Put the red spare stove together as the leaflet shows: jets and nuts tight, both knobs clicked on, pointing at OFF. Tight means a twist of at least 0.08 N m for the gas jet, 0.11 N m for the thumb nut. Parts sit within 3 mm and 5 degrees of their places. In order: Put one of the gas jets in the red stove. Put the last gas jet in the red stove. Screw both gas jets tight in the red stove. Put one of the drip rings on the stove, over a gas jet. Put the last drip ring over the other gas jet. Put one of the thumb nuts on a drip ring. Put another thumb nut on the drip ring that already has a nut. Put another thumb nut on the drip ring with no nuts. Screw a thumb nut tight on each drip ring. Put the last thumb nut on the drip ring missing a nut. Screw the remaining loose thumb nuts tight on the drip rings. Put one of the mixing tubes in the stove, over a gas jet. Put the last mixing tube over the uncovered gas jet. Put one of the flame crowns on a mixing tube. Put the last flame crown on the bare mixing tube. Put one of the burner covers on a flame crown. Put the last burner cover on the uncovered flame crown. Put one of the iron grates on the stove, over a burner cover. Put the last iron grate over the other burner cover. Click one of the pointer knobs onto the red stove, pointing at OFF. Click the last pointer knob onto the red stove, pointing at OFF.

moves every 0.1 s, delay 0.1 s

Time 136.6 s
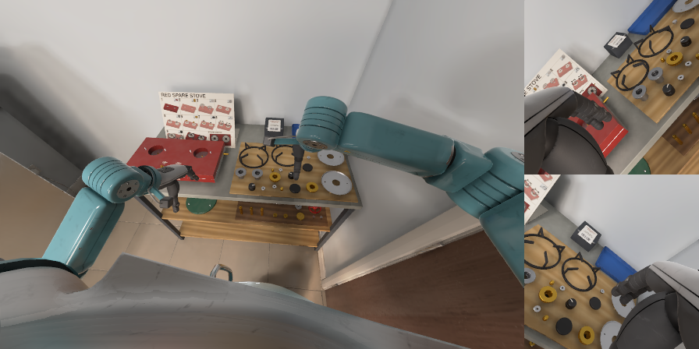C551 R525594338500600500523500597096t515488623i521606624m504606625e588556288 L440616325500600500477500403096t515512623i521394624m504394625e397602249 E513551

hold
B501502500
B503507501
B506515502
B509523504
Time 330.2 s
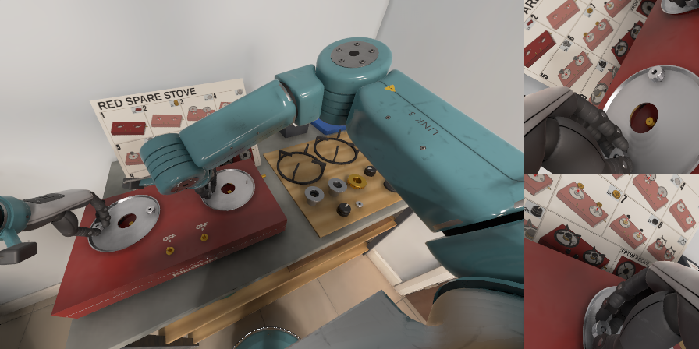C546 R463593325495600501507499600009t513533624i524558625m506556625e530526321 L406593300495600501493501400008t517466623i524446625m506441625e369534213 E477546

R501500500499503500500 L498500500499503500500
R501500500499506500500t509522492i497488495 L498500500499506500500
R501500500499508500500 L498499500500508500500
R500500500500508500500 L498499500500508500500
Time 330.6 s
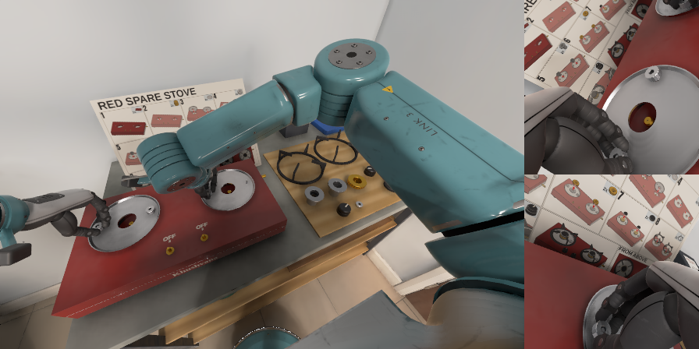C546 R463593325495600501512500599009t513533624i525558625m506556625e530526321 L406593300495600501488500401008t517466623i524446625m506441625e369534213 E477546

R500500500500508499500 L498500501500507500500t491482493i498506498
R501500500500508499500 L498500501500507500500
R501500500499508500500 L498499501499508500500
R500500500499507500500e494498497 L498499501499507500500
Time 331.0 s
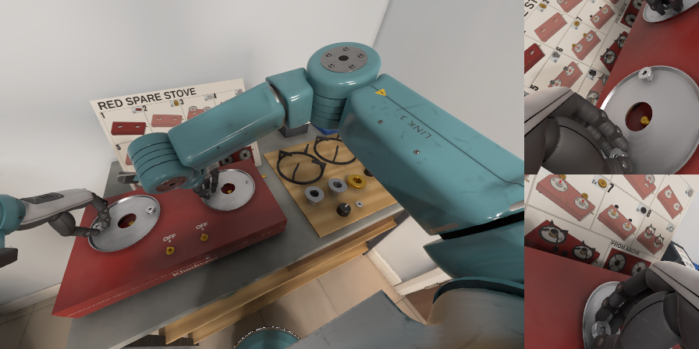C546 R463593325496600501523500597009t513533624i525558625m506555625e527527321 L406593300496600501478500403008t517466623i524446625m506441625e369535212 E477546

R498500500500504500500t509522492i496486495m500494497 L498500501500505500500
hold
hold
R498500501500503501500 L498500501500503500500
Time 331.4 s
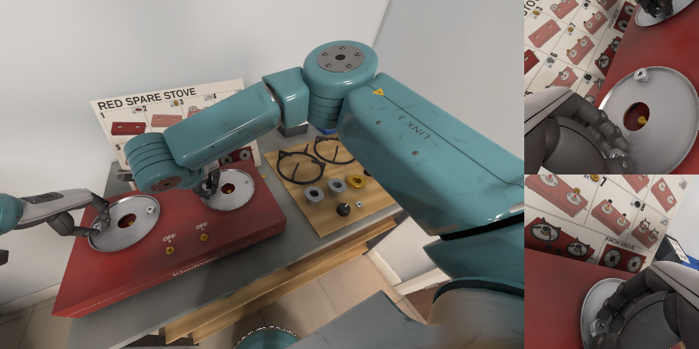C546 R464593325497600501528500596008t514533624i523559625m506552623e525526320 L406593300496600501472500404008t517466623i523446625m505441625e369535212 E477546

R498500501499506501500 L498500501500506500500
R498500501499507500500 L498500501500507500500
R498500501500506500500 L498500501499507501500
R498500500500507500500 L498500501499507501500
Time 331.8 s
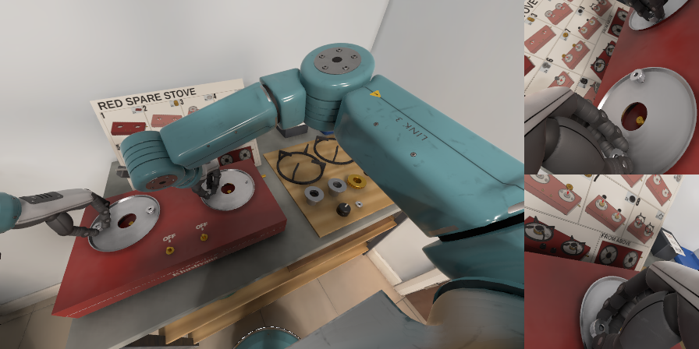C546 R464593325497600500535501594008t514533624i523559625m506552623e524527320 L406593300497600501465500406008t517466623i523446625m505441625e369535212 E477546

R498500500500507500500 L498500501500507500500
hold
Ri498485494m500496498 L498499501500502500500
R498500501 Li499505498m500511495
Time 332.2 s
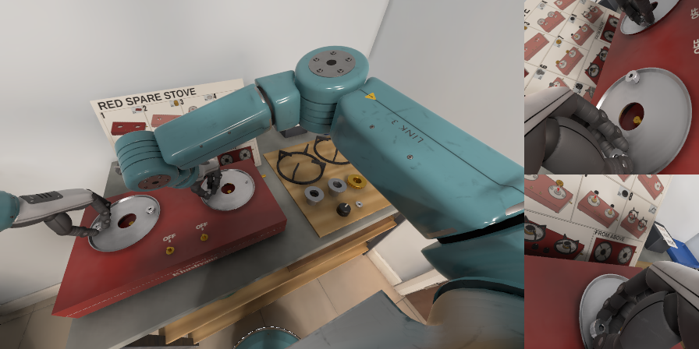C546 R464593325497600501541500591008t513533624i523559625m506552623e523528319 L406593300497600501459499409008t518466623i523446625m505441625e369535212 E477546

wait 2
Rt505511497i498492497m500498499 Lt495491497i500503499m500506498
R498499501t500499500i499500500m500499500 L498498501t500501500i499500500m500501500
R498498501i500501500m500501500 Li500499500m500499500
R498497501t501499500i500502500m500502500 L499497501t499502500i500499500m500498500
R498497500t501499500i500502500m500503500 L499497500t498502500i500498500m500498500
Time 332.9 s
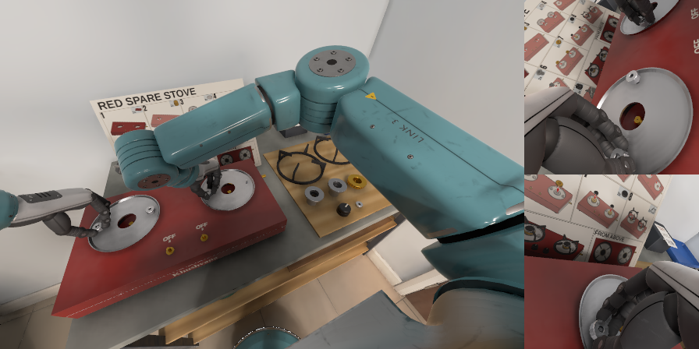C546 R464592325497600501542501591011t512531624i524560626m506553624e523527319 L406593300497600501459499409011t519468624i524444625m505440625e369535212 E477546

R498497500t501498500i500503500m500503500 L499497500t498502500i500498500m500497500
Rt502496500i500504500m500509500 Lt499502499i499497499
Rt502497500m500511501
Rt502499500m500510501 Lt500499500
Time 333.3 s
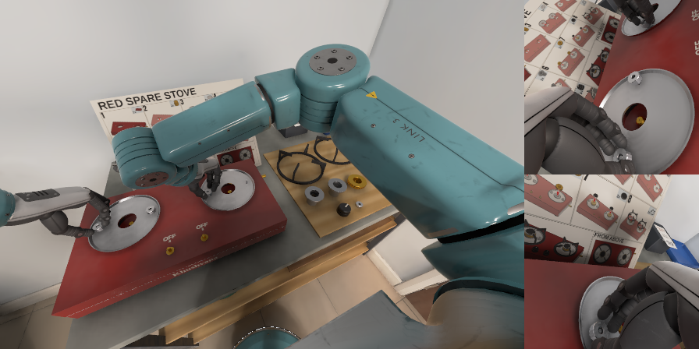C546 R463592325497600501542501591019t513528624i524564626m506560624e523527319 L406592300496600501458499409017t518470623i523441625m505437625e369535212 E477546

Rt501501500m500503501
Li500501500
R500500500499500501500m500498500 L500500500499500501500
R500500500498500504500 L500500501498500503500
